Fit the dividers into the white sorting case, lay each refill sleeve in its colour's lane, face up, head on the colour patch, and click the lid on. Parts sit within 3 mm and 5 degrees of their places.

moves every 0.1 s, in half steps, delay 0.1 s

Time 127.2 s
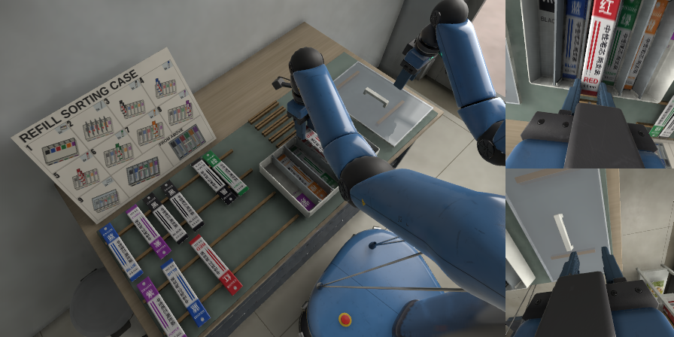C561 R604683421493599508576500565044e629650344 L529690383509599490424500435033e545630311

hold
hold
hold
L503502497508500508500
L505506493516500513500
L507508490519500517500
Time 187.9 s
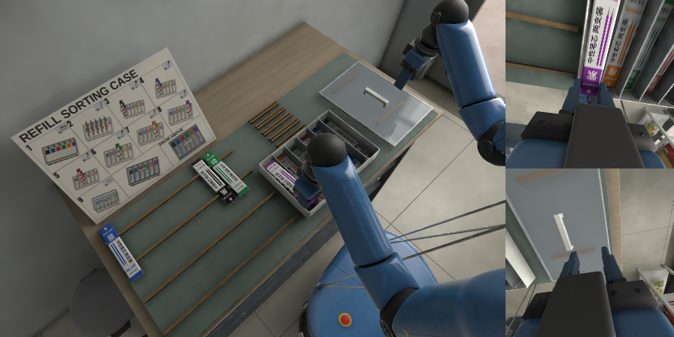C561 R604683421493599508576500565044e629650344 L527691332502600498576500566033e557650263

L497506501493500495500
L501504498
L501500498500500500514
L501500498500500500511
L500500500
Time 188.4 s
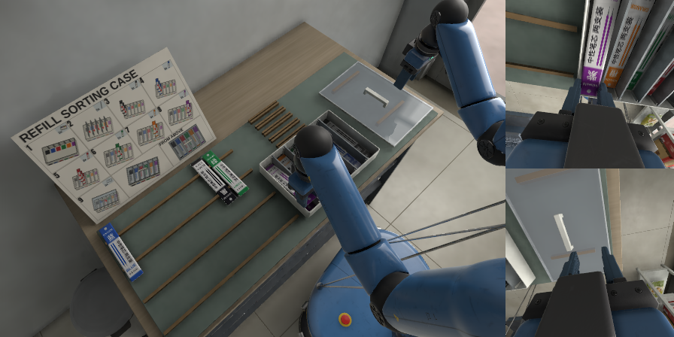C561 R604683421493599508576500565044e629650344 L527693332506600493576500565033e556650265

hold
hold
hold
hold
hold
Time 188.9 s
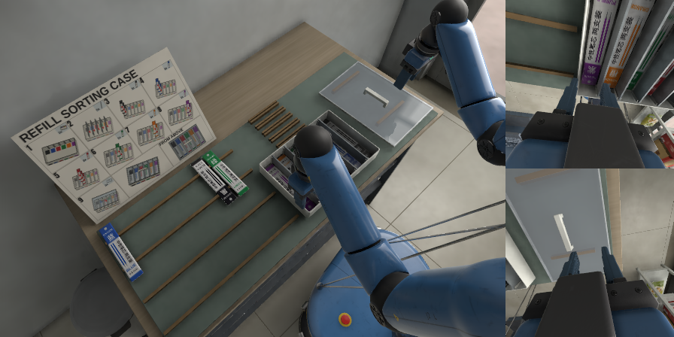C561 R604683421493599508576500565044e629650344 L527693332505600493576500565044e556650265

hold
hold
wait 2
L494488498
L485480494502500501500
L461486485
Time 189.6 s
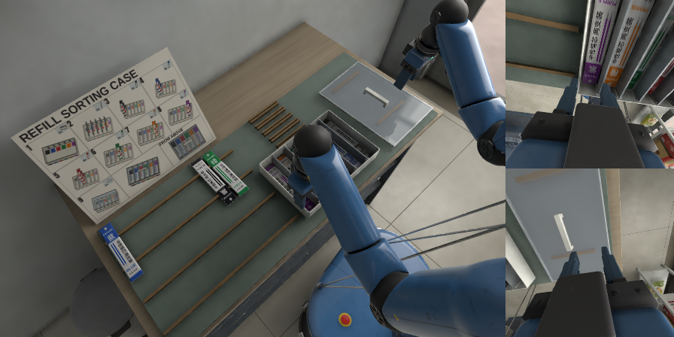C561 R604683421493599508576500565044e629650344 L525690332505600494576500565044e556650265

L433496473503500503500
L408502465505500504500
L396502459507500505500
L392502458506500507500
L390502457504500506500
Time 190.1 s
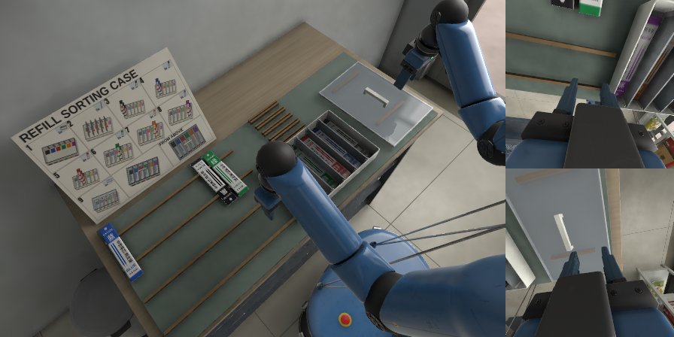C561 R604683421493599508576500565044e629650344 L500690322502600499576499565044e552650265

L391502455504500506500
L390500457506500507500
L390500457506500507500
L390500457506500507500
L390502457504500506500
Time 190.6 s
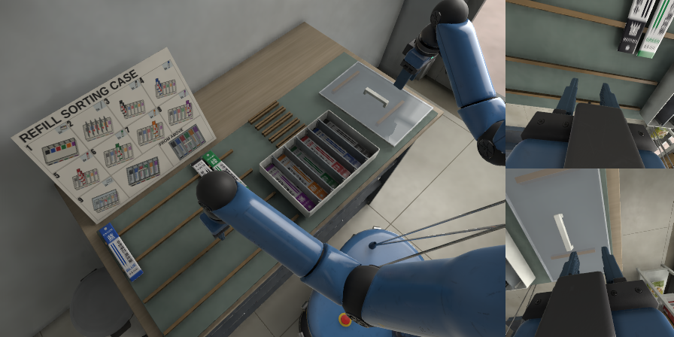C561 R604683421493599508576500565044e629650344 L470691310498600504576499565044e539647268

L390502457504500506500
L390500457506500507500
L390500457506500507500
L390500457506500507500
L389500459506500507500
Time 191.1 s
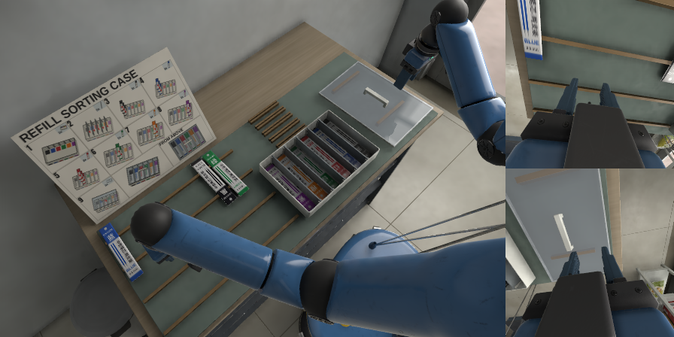C561 R604683421493599508576500565044e629650344 L440692298493599509576499565044e520640268

L393500460506500507500
L405498463504500506500
L429498472503500503500
L455498483503500503500
L479498493
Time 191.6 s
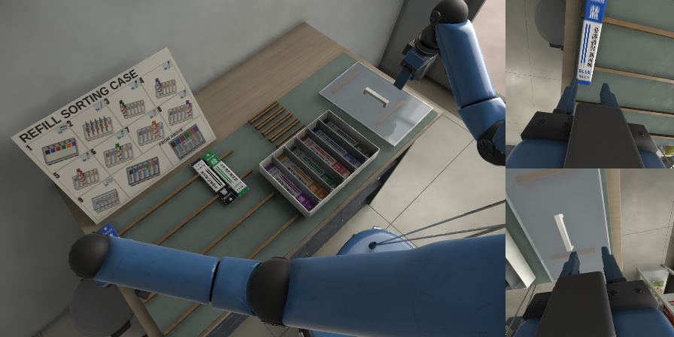C561 R604683421493599508576500565044e629650344 L418692289490599513576499565044e502629266

L494498499
hold
hold
hold
hold
hold
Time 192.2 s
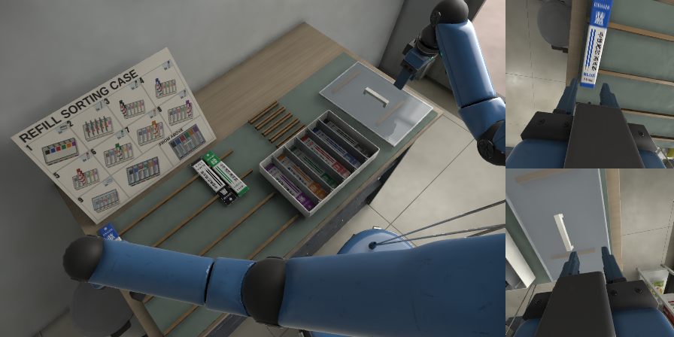C561 R604683421493599508576500565044e629650344 L417692289489598513576500565044e502629266

L501514498
L500530496
L500540496
L499540497
L500530500
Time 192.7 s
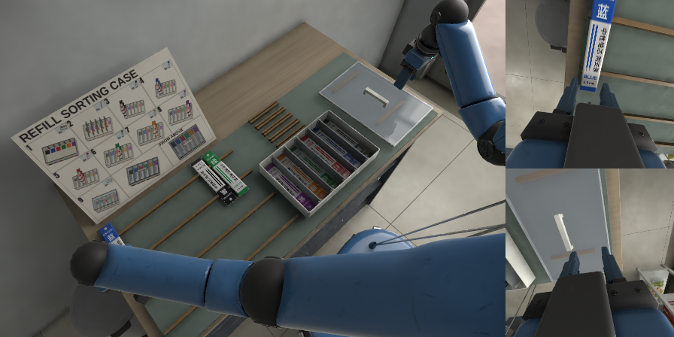C561 R604683421493599508576500565044e629650344 L417700288489599513576500565044e501627266

L500516500
L500506500
hold
hold
L502500501500500500460
L502500501500500500460
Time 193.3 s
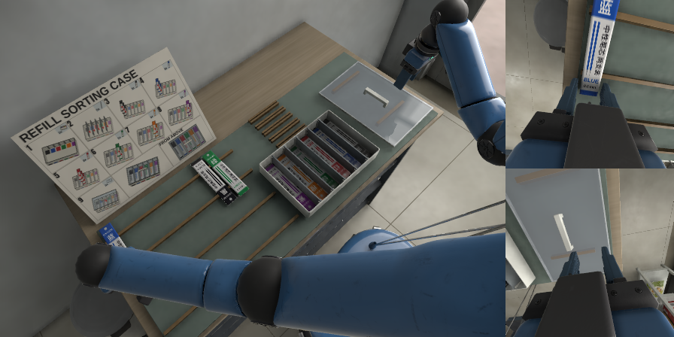C561 R604683421493599508576500565044e629650344 L417702288489598513576500565044e500627267

L500500500500500500460
L500500500500500500460
hold
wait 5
L502478501
L506456502500504500500
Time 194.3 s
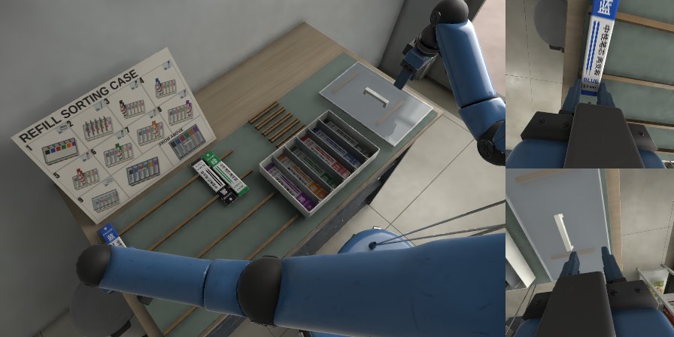C561 R604683421493599508576500565044e629650344 L417702288489598513576500565033e501628266

L520444515500514500500
L538444534500528500500
L561466555498546499500
L583488571499560497500
L594500580499568497500
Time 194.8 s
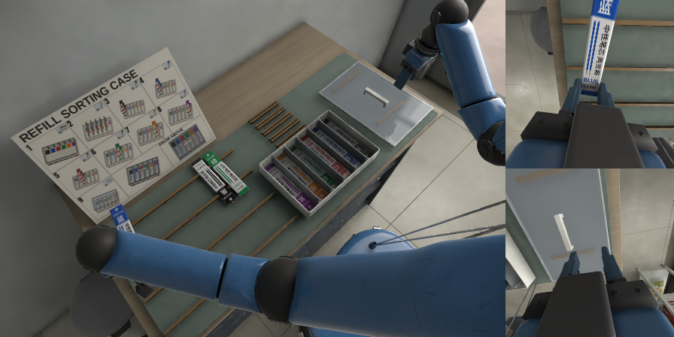C561 R604683421493599508576500565044e629650344 L428690297492599515591501542033e511635269

L597502583501572498500
L599500584500572500500
L600500582500572500500
L600502582499572497500
L598502581499570497500
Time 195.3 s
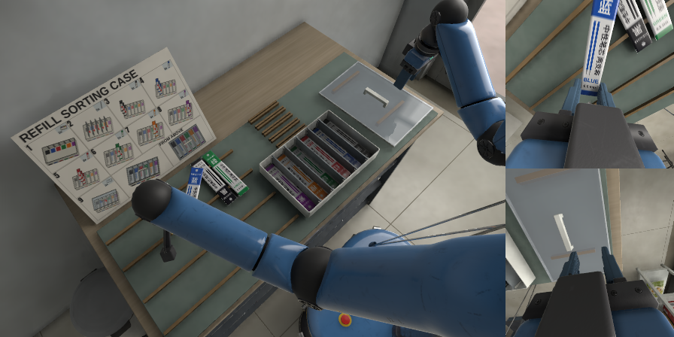C561 R604683421493599508576500565044e629650344 L454690320503599515597501475033e524641275

L596500581500570500500
L596500581500572500500
L596500581500572500500
L597500579501570498500
L597500579501570498500
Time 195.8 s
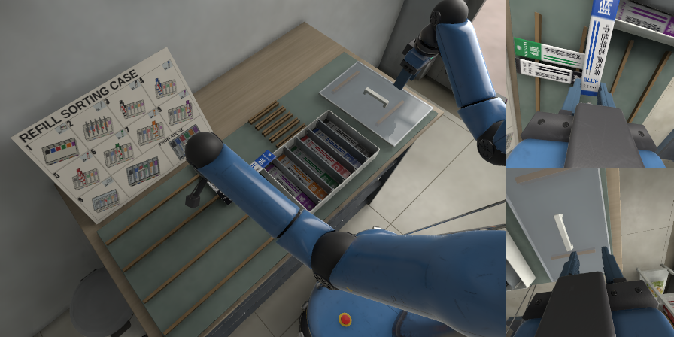C561 R604683421493599508576500565044e629650344 L481690342512599508559500419033e533642284

L594500580500570500500
L594500580500570500500
L594500580502570501500
L595500578502570501500
L595498578500570500500
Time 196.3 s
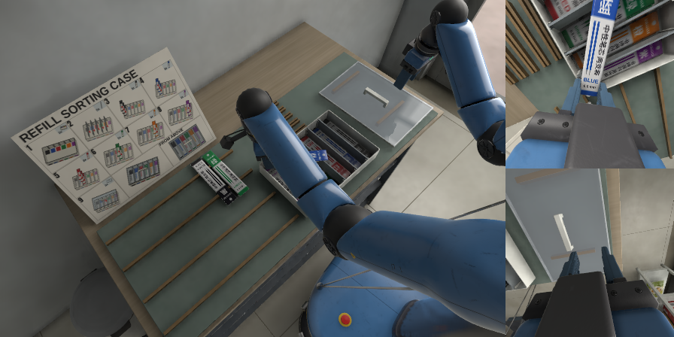C561 R604683421493599508576500565044e629650344 L508690364514599499495500400033e539638297

L592498579500570500500
L590500578503568499500
L583500571503564499500
L572498561502554501500
L551498544502538501500
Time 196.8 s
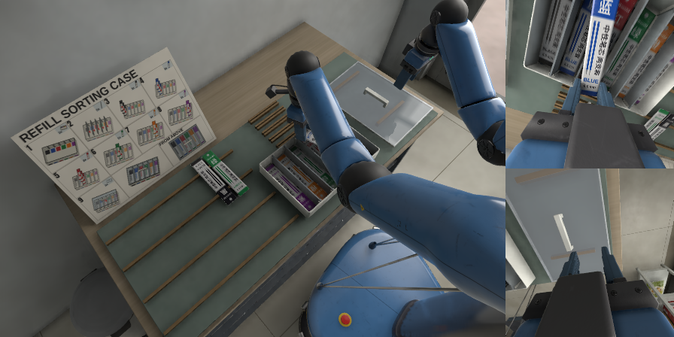C561 R604683421493599508576500565044e629650344 L533691385510599491435500424033e547627315

L530498526501524498500
L514500513501512498500
hold
hold
hold
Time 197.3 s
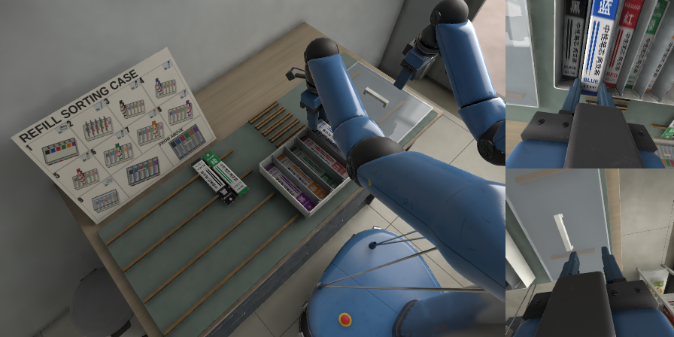C561 R604683421493599508576500565044e629650344 L539691390509599490424500435033e548624318

hold
hold
hold
L502502496507500505500
L505506493514500513500
L506508492517500516500
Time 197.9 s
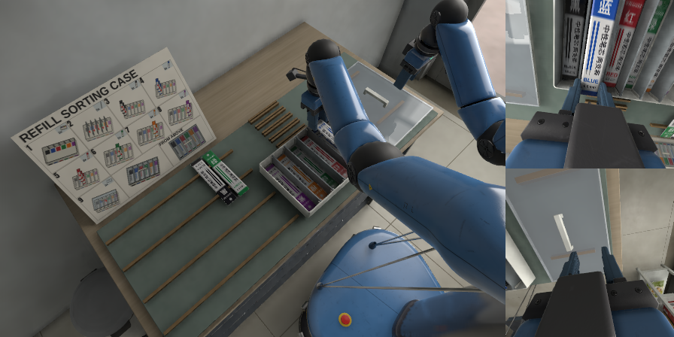C561 R604684421493600507576500565044e629650344 L539691390505600495424500435033e550629314

L506508492516500513500
L503508493511500509500
L501508498
hold
L500502500500500500514
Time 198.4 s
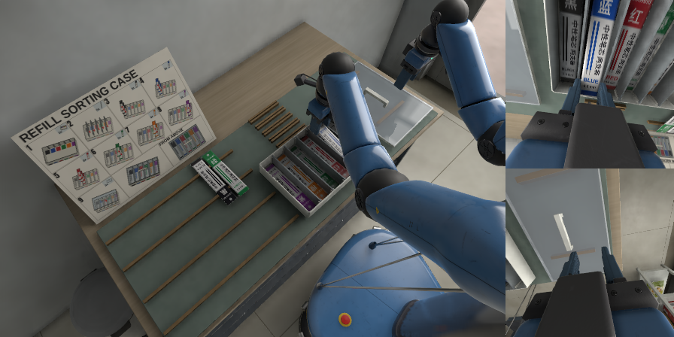C561 R604683421493599508576500565044e629650344 L540693389497600503424500435033e553634308

L500500500500500500511
hold
hold
hold
hold
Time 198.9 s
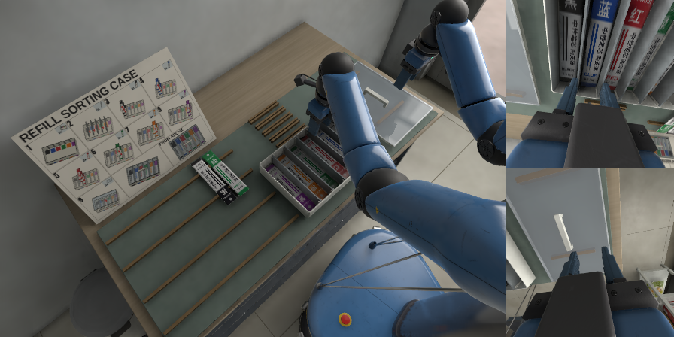C561 R604683421493599508576500565044e629650344 L540693389497600503424500435044e553634308

hold
hold
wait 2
L499488497500496500500
L494480493500490500500
L482486486498472499500
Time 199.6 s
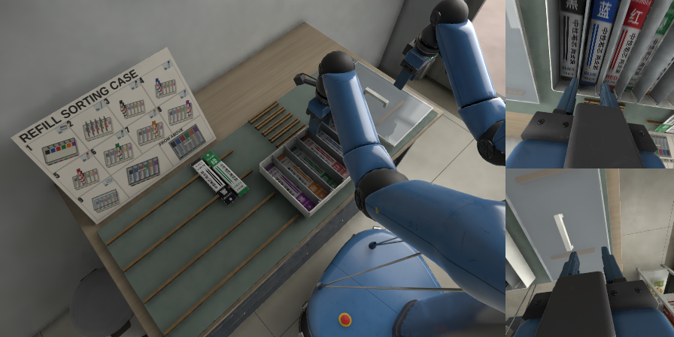C561 R604683421493599508576500565044e629650344 L539691388497600503426500432044e553634307

L471496477497454497500
L461502468497436497500
L454502461498424495500
L449500456498418495500
L448500458498418495500
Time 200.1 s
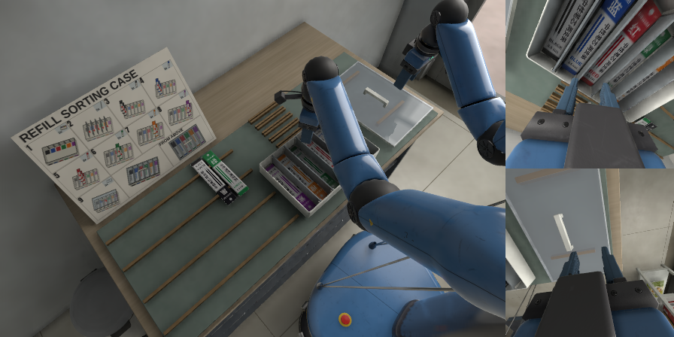C561 R604683421493599507576500565044e629650344 L528691379500600500480500402044e548637301

L450500459501418494500
L450502459501416494500
L449502461500416496500
L449502461502418496500
L449500461502418494500
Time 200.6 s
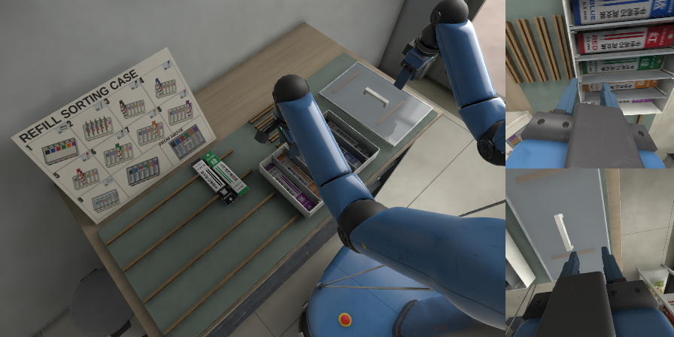C561 R604683421493599507576500565044e629650344 L514691368505600504557500418044e544641293

L449500461504416495500
L448500460503416497500
L448502460505418498500
L447502462504418500500
L445500461504416500500
